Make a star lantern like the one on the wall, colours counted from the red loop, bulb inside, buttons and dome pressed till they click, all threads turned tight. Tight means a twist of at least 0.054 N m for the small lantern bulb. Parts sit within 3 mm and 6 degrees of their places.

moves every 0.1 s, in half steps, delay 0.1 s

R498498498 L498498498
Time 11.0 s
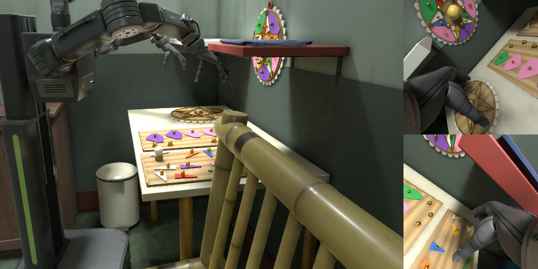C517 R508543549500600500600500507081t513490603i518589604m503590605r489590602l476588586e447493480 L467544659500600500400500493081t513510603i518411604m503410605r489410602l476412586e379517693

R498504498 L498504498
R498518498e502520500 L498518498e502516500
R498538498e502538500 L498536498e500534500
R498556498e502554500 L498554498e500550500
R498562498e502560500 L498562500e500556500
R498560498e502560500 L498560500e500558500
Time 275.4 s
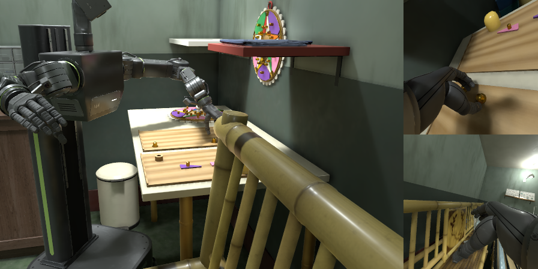C517 R434547400569569480532445422081t513490603i518589604m503590605r489590602l476588586e331555457 L512600579500600500414500551035t513484605i520437605m505437605r492466555l482467550e471545663

L499508502t500497500i500503500m500503500
L499518502t500495500i500505500m500505500
L499526502t500495500m500505500
L499530502t500495500i500505500m500505500
L499528502t500495500i500505500m500505500
L499522502t500496500i500505500m500505500
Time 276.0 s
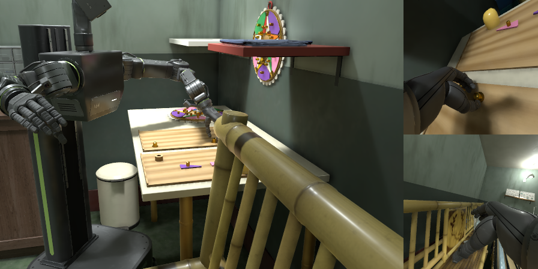C517 R434547400569569480532446422081t513490603i518589604m503590605r489590602l476588586e331555457 L512604579500600500414500551024t513479605i520442605m505443605r492466555l482467550e471547663

L500514500t500496500i500505500m500505500
Lt500495500i500505500m500505500
Lt500495500i500505500m500505500
Lt500500499i500505500m500501500
Lt500496499i500501500m500502499
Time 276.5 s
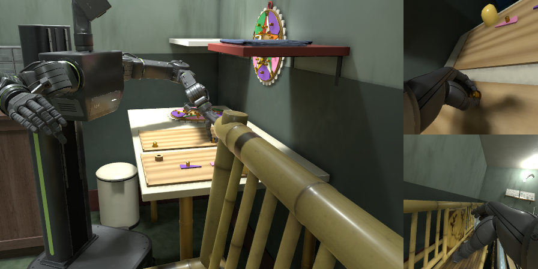C517 R434547400569569480532446422081t513490603i518589604m503590605r489590602l476588586e331555457 L513607579500600500414500551012t513474605i520449606m505449606r492466555l482467550e471548662

L499498502t500494498i499501499m500503498r500500499l500500499
L499488504r500500498l500500498
L497474508i500502499
L497452527500496500500r500500498l500500498
L496434554500492500500
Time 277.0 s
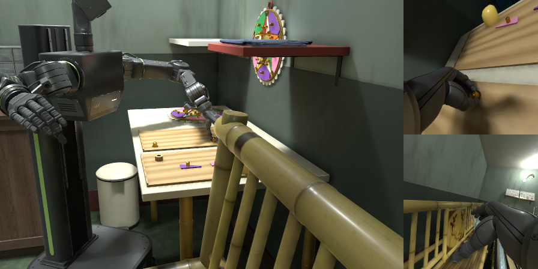C517 R434547400569569480532446422081t513490603i518589604m503590605r489590602l476588586e331555457 L513605579500600500414500551012t512473604i520450605m506449606r492466553l482467548e471548663

L494430595500484500500
L492440633500478500500
L491462660500474500500
L490480673500472500500
L490492679500470500500
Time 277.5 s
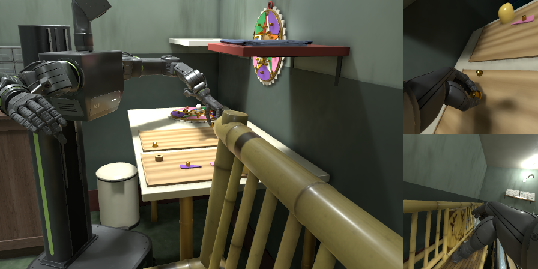C517 R434547400569569480532445422081t513490603i518589604m503590605r489590602l476588586e331555457 L512594601500600500408500540011t512473604i521450605m506449606r492466552l482467547e452541679

L491496681500470500500
L489498683502470501500t502496499i499503499m500501500r499499499e370480545
L489498683502470501500e375482535
L489498683502468501500e388486522
L489498683500468500500e402492514
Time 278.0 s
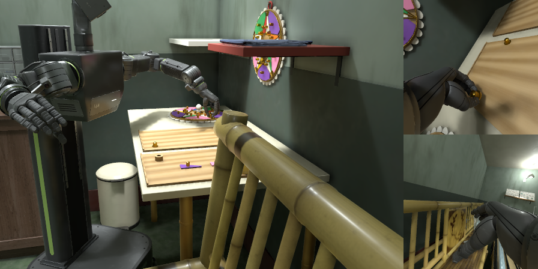C517 R434547400569569480532445422081t513490603i518589604m503590605r489590602l476588586e331555457 L510593636500600500402500521010t513473604i520449605m505450605r491466552l482467547e426537688

L489500683500468500500
L490500681500470500500
L490500681502470501500
L490500681502470501500
L490498681503470499500e475500500
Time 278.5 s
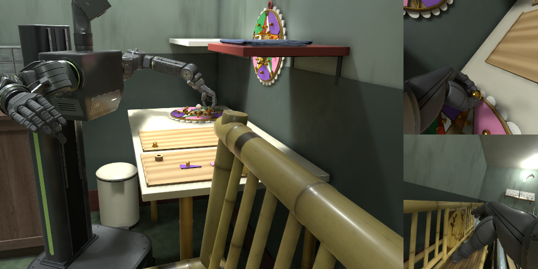C517 R434547401569569480532445423081t513490603i518589604m503590605r489590602l476588586e331554457 L508593672499600499400499500010t513473604i520449605m505450605r491465551l482467547e413535689

L490498681503470499500e487504500
L490498673503470499500e496510501
L491498660503472499500
L492502624502478501500
L495506585502486501500
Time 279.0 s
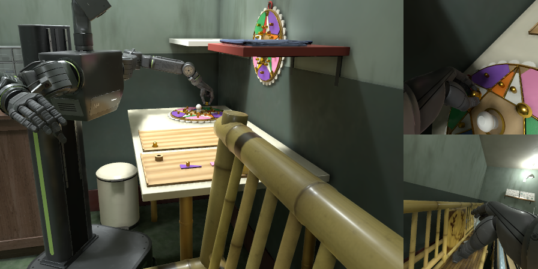C517 R434547401569569480532445423081t513490603i518589604m503590605r489590602l476588586e331554457 L507593703500600499402500482010t513473604i520449605m505450605r491465551l482467547e411536689

L499518546502492501500
L501528522
L502530507
L500526500
L500516500
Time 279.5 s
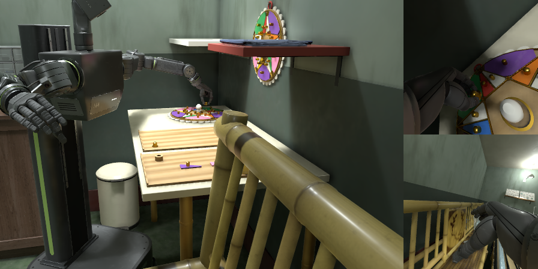C517 R434547401569569480532445423081t513490603i518589604m503590605r489590602l476588586e331554457 L506597715500600500403500476010t513473604i520449605m505450605r491465551l482467547e414537689

L500510500
hold
hold
hold
hold
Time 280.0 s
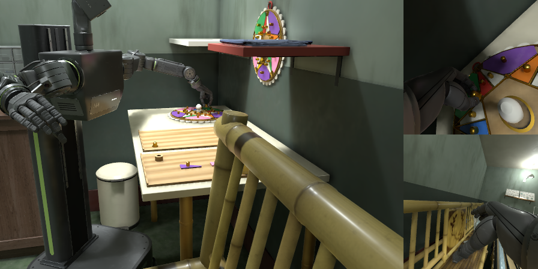C517 R434547401569569480532445423081t513490603i518589604m503590605r489590602l476588586e331554457 L506599715500600500403500475010t513473604i520449605m505450605r491465551l482467547e415537689

hold
hold
L499498497
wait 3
L498504499
L496508501t500496499
L496514501
L497516501
L498518499
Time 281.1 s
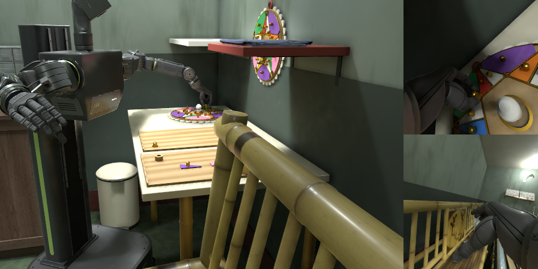C517 R434547401569569480532445423081t513490603i518589604m503590605r489590602l476588586e331554457 L506600715500600500403500475010t513473604i520450605m505450605r491465551l482467547e415537689

L498518499
L500518500
L498522499
L500528500
L498532499
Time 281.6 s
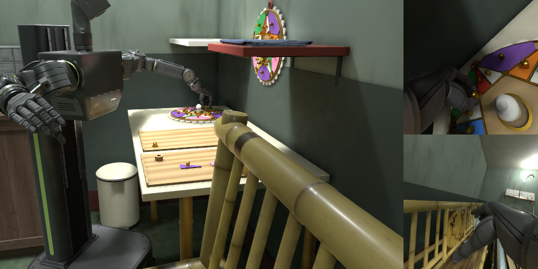C517 R433547400569569480532446422081t513490603i518589604m503590605r489590602l476588586e331554457 L506602714501600500403501475010t513473604i520450605m505451604r491465551l482467547e415537689

hold
hold
L499524502
L499518502
L499512502
L499510502
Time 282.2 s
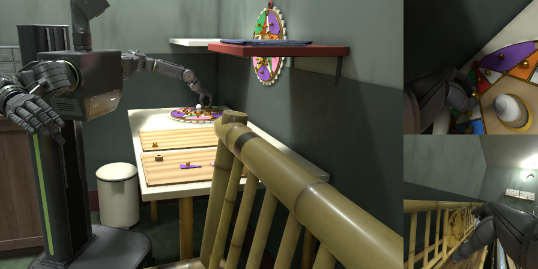C517 R433548400570569480532446422081t513490603i518589604m503590605r489590602l476588586e331554457 L506602714501600501403501475010t512473604i520450605m505451604r491465551l482467547e416538689

L497508501
L498506499
hold
hold
hold
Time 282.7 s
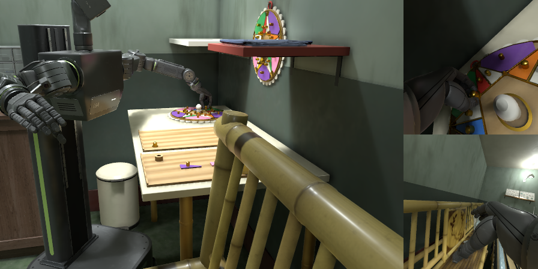C517 R434547400569569480532445422081t513490603i518589604m503590605r489590602l476588586e331554457 L506602714500600500403500475010t512473604i520450605m505451605r491465551l482467547e415537689

L500502500
L499496502
L499492502
L500486500m500502499
L498484499
L498484499
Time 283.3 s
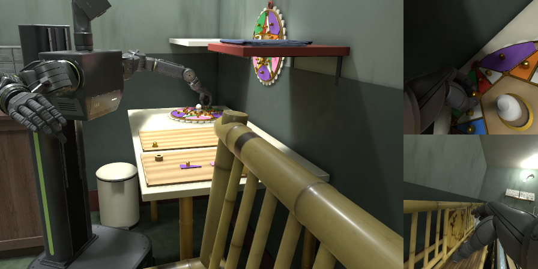C517 R434547401569569480532445423081t513490603i518589604m503590605r489590602l476588586e331554457 L506601715500600500403500475010t513473604i520450605m505451605r491465551l482467547e415537689

hold
hold
hold
L501498498
hold
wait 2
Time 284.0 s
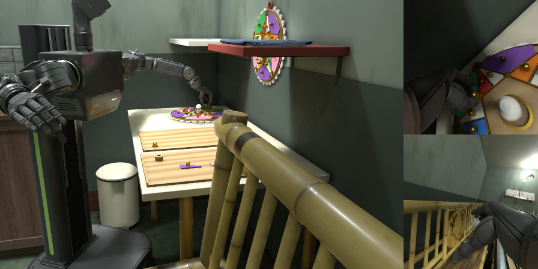C517 R434547401569569480532445423081t513490603i518589604m503590605r489590602l476588586e331554457 L506599715500600500403500475010t513473604i520450605m505451604r491465551l482467547e414537689

L500504500
L502508501
L502514501
L502518501
L500520500
L498520499
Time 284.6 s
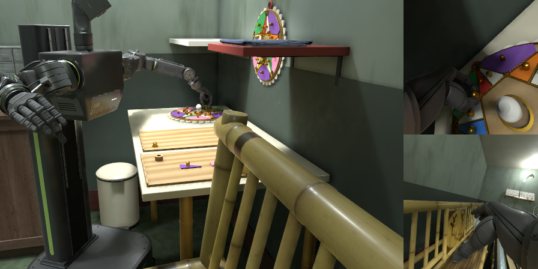C517 R434547401569569480532445423081t513490603i518589604m503590605r489590602l476588586e331554457 L506601715500600500403500476010t513473604i520450605m505451604r491465551l482467547e415537689

L498518499
L498516499
L500516500
L500518500
L500518500
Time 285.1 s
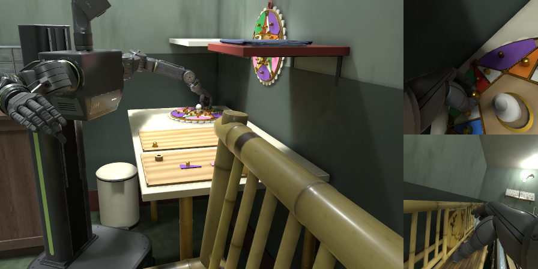C517 R434547400569569480532445422081t513490603i518589604m503590605r489590602l476588586e331554457 L506604715500600500403500475010t513473604i520450605m505451604r491465551l482467547e416537689

hold
L498510499
L498504499
L498498499
L498494499e493506502
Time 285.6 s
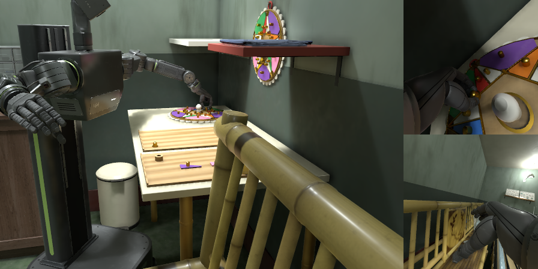C517 R434547400569569480532445422081t513490603i518589604m503590605r489590602l476588586e331554457 L506604715501600500403501475010t512473604i520450605m505451604r491465551l482467547e416537689

hold
L501492498
hold
hold
hold
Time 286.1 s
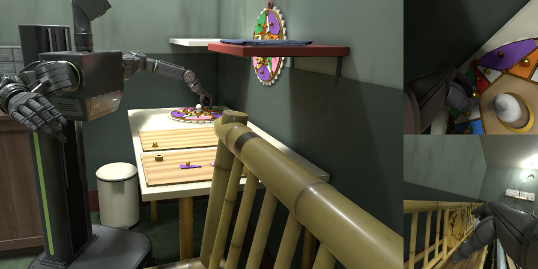C517 R434547401569569480532445423081t513490603i518589604m503590605r489590602l476588586e331555457 L506604715500600500403500475011t513473604i520450605m505451604r491465551l482467547e416538689

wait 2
Lt500498500i500501500m500501500
L498496499t500499500i500499500m500499500
Lt500501500
Lt500502500i500498500m500498500
Lt500503500i500498500m500498500
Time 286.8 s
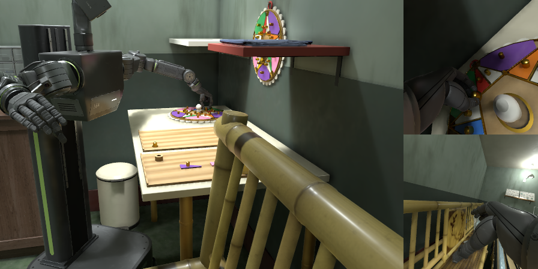C517 R434547401569569480532445423081t513490603i518589604m503590605r489590602l476588586e331555457 L506603715500600500403500475013t512474605i520449605m505450605r491465551l482467547e415538689

L500496500t500503500i500497500m500497500
L500488500t500508500i500491500m500491500r500500501l500500501
L500474494i500490500m500490500r500501502
L503454473500504500500r500501503
L508440448500508500500r500500502l501500501
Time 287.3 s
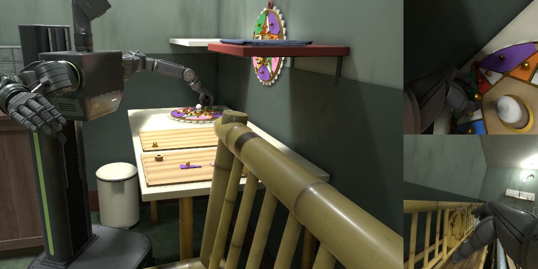C517 R434547401569569480532445423081t513490603i518589604m503590605r489590602l476588586e331555457 L506601714500600500403500476030t512482605i520439605m506440605r491466553l482467548e415538689

L516442406500514500500m500498501r500500502l501500501
L522456372500518500500
L525474345500522500500l500500501
L527488332500526500500e519500500
L528496323498526499500e534504499
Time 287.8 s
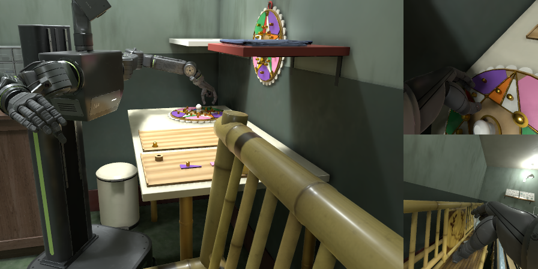C517 R434547401569569480532445422081t513490603i518589604m503590605r489590602l476588586e331555457 L511592690500600501401500488034t512484605i520437605m506437606r491466555l482467550e414535689

L529498321498526499500e549510498
L529500321498526499500
L529500321498528499500
L529500321498528499500
L529500321498528499500
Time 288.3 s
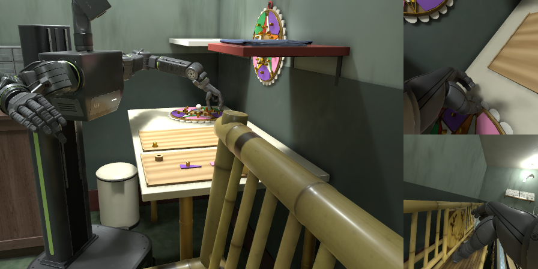C517 R434547401569569480532445423081t513490603i518589604m503590605r489590602l476588586e331555457 L517592655500600501400500506034t512484605i520437605m506437606r491466555l482467550e426537688

L527500321498526499500
L529498321498526499500
L528498323498526499500
L528498323500526500500
L526500323500526500500e626514430
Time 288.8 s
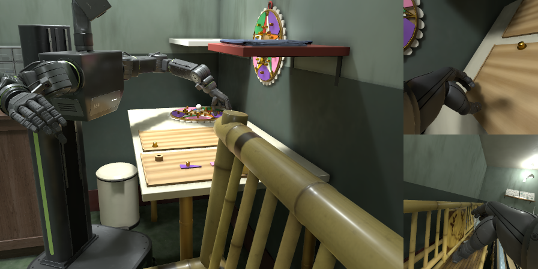C517 R434547400569569480532445422081t513490603i518589604m503590605r489590602l476588586e331555457 L522592623500600500402500522034t512484605i520437605m506437606r491466555l482467550e444539683

L526502323498526499500
L527506327498526499500
L526514335498524499500
L519530362498520499500
L513540396498516499500
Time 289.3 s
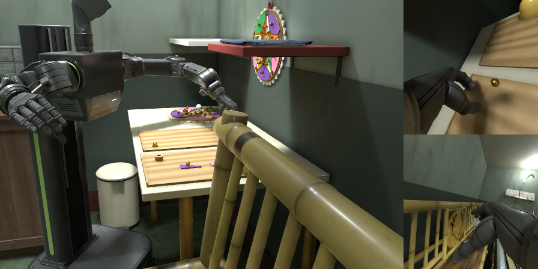C517 R434547400569569480532446422081t513490603i518589604m503590605r489590602l476588586e331555457 L528593589499600500408499538034t512484605i520437605m506437606r491466555l482467550e468543666

L507540437
L504530470
L501520490
hold
L499506502
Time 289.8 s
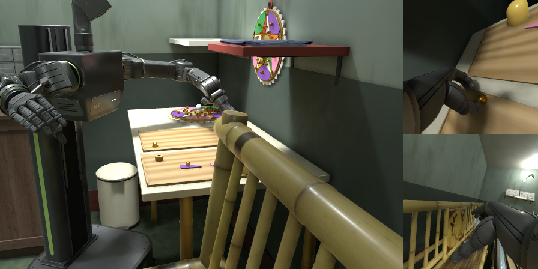C517 R434547400569569480532445422081t513490603i518589604m503590605r489590602l476588586e331555457 L529600578500600500410500543034t512484605i520437605m506437606r491466555l482467550e476546657

hold
hold
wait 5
L497498503
hold
hold
